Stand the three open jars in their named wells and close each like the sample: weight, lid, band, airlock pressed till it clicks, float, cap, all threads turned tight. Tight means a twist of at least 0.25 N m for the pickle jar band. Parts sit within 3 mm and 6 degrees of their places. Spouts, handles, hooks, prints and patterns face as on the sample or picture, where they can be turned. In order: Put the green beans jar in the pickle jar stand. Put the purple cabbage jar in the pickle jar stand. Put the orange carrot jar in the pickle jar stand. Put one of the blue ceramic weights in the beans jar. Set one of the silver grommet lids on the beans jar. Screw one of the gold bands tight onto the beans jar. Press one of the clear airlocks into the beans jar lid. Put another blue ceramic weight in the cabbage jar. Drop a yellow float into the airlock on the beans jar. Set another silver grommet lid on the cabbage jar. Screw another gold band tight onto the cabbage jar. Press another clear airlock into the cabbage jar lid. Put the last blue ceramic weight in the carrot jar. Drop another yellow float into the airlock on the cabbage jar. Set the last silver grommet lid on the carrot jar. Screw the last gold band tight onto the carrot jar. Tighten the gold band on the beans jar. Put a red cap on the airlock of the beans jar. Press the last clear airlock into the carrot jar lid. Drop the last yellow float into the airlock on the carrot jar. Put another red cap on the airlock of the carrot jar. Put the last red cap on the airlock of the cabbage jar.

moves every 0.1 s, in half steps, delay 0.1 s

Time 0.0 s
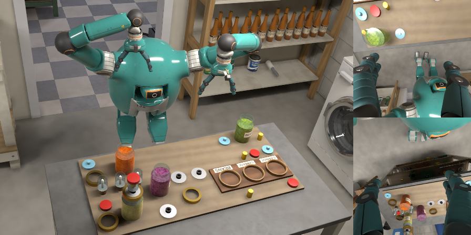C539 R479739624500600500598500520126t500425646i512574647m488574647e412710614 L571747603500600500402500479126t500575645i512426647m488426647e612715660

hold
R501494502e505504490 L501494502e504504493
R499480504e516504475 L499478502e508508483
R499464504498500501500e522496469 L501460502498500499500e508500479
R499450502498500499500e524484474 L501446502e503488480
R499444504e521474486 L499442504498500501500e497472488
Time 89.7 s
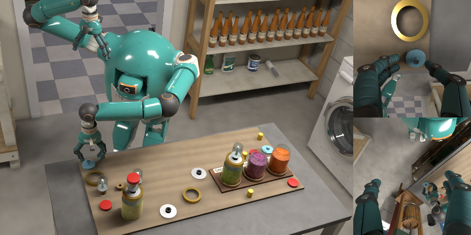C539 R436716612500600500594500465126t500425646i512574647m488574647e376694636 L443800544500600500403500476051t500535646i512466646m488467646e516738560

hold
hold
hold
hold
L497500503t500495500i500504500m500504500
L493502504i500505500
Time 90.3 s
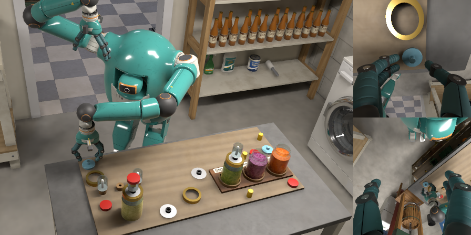C539 R436716612500600500594500465126t500425646i512574647m488574647e376694636 L442800544500600500403500476051t500535646i512466646m488467646e515738560

Lt500495500i500505500m500505500
L498504501t500494500i500505500m500504500
Lt500494500i500505500m500505500
L501504502t500494500i500505500m500504500
Lt500494500i500505500m500504500
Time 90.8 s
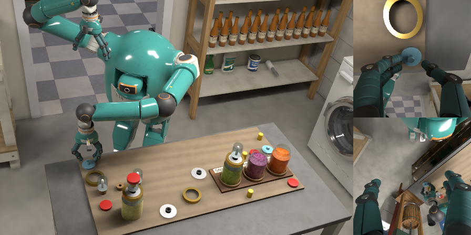C539 R436716612500600500594500465126t500425646i512574647m488574647e376694636 L441801544500600500403500476037t500527646i512473647m488473646e514738560

L500504500t500494500i500505500m500504500
L500510500t500494500i500505500m500504500
L500518500t500494500i500505500m500504500
L500520500t500494500i500505500m500504500
L500518500t500494500i500505500m500504500
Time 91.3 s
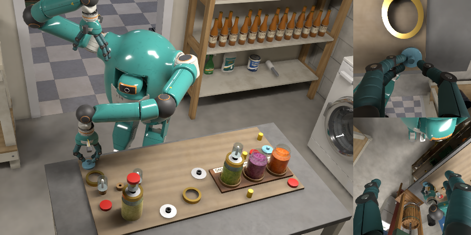C539 R436716612500600500594500465126t500425646i512574647m488574647e376694636 L441803545500600500403500476021t500518646i512480647m488478646e514739560

L500512500t500494500i500505500m500504500
L500508500t500494500i500505500m500504500
Lt500499499i500505500m500504500
Li500501500m500504500
Lm500504500
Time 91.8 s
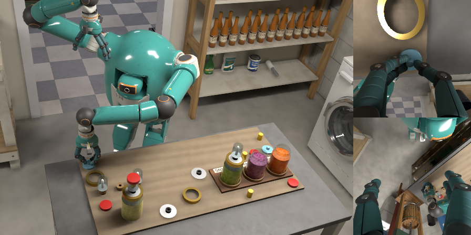C539 R436716612500600500594500465126t500425646i512574647m488574647e376694636 L441806545500600500403500476009t500511646i512487647m488485646e514741560

Lm500504500
Li500499500m500504500
Li500501500m500500499
Lt500495498i500505498m500503499
Lt500490496i500509497m500506498
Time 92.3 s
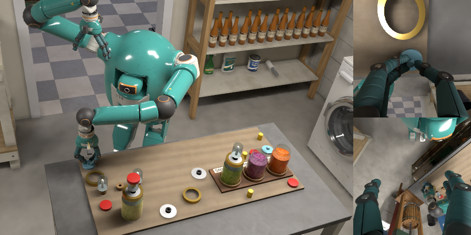C539 R436716612500600500594500465126t500425646i512574647m488574647e376694636 L441806545500600500403500476008t500512645i512486647m488488647e514741560

L499498498t500489496m500507498
L500490500t500492497i500506498m500506498
L501482504
L513474515500496500500
L529472529500492500500
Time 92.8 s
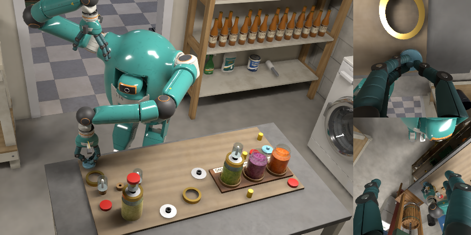C539 R436716612500600500594500465126t500425646i512574647m488574647e376694636 L442804545500600500403500475005t500510645i512488646m488488646e516739560

L556466534500488500500i500506498
L580464531500484500500t500491496i500507497m500508497
L595462527500484500500t500490496i500508497
L602464522502484499500t500489495i500509496m500509496e603468495
L607464517502484499500i500509497
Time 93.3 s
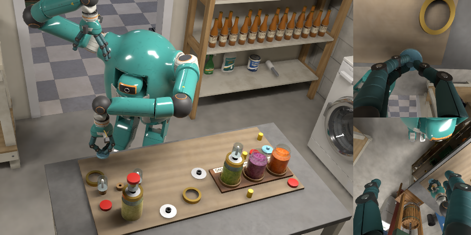C539 R436716612500600500594500465126t500425646i512574647m488574647e376694636 L458796553499600499406499465004t500510645i512488646m488489646e533734557

L608464514501484498500t500490495
L610464512501484498500
L609466510502484499500
L609468508502484499500
L608468506502484499500
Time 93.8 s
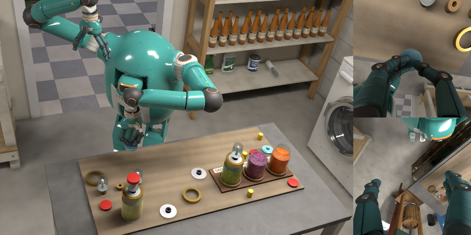C539 R436716612500600500594500465126t500425646i512574647m488574647e376695636 L489785557499600500413499450004t500510645i512489646m488489646e567726563

L610470506502484499500
L609470504499484498500
L609470504499484498500e587474571
L609470504502484499500e585474579
L609472502502484499500
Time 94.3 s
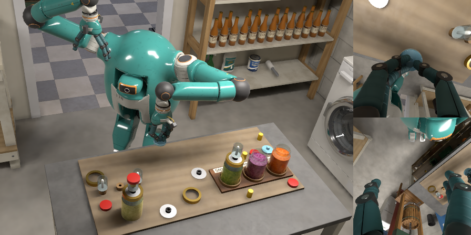C539 R436716612500600500594500465126t500425646i512574647m488574647e376695636 L516778558500600499421499439004t500510645i512489646m488489646e589721577

L611474501502484499500
L610474499500484500500
L610474497500484500500
L610476497499484498500
L611476495499484498500
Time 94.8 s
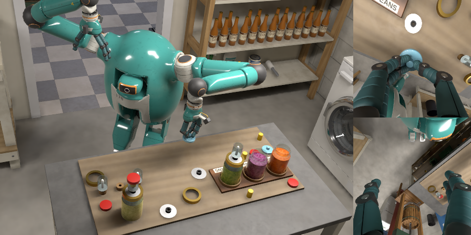C539 R436716612500600500594500465126t500425646i512574647m488574647e376695636 L546771558499600500431499427004t500510645i512489646m488489646e607717601

L611478495502484499500
L610480493502484499500
L610480491499484498500e516500554
L612482491499484498500
L611486487500484500500
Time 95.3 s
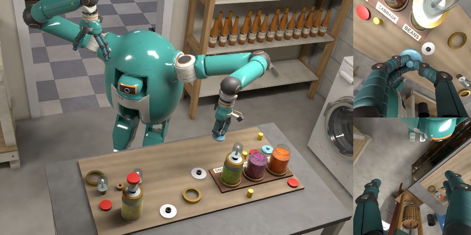C539 R436716612500600500594500465126t500425646i512574647m488574647e376695636 L576765556500600500443500418004t500510645i512489646m488489646e614715620

L612490484500484500500
L611494480499484498500
L605502476499484498500
L589512470499484498500
L568520468499484498500
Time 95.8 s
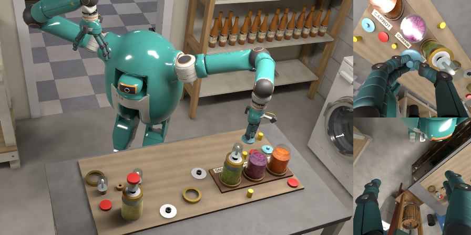C539 R436716612500600500594500465126t500425646i512574647m488574647e376695636 L605763551499600500456500410004t500510645i512489646m488489646e614714625

L539524470499488498500
L519522478499490498500
L504514486
L501504496
hold
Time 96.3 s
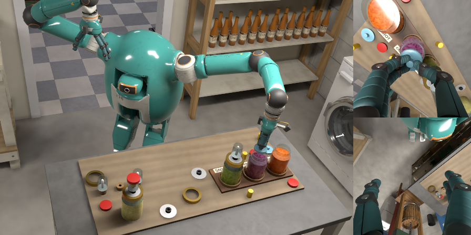C539 R436716612500600500594500465126t500425646i512574647m488574647e376694636 L616768545500600500465500406004t500510645i512489646m488489646e614715620

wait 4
L498498501
hold
hold
hold
L501502498
L505506496
L505510494
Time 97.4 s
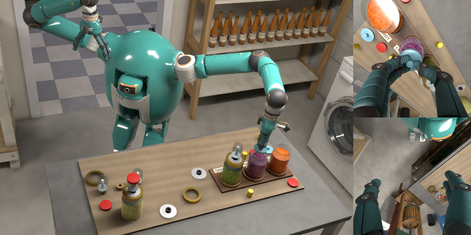C539 R436716612500600500594500465126t500425646i512574647m488574647e376694636 L616768545500600500465500406004t500510645i512489646m488489646e614715619

L505514494
L503516497
L502518499
L500520500
L500524500
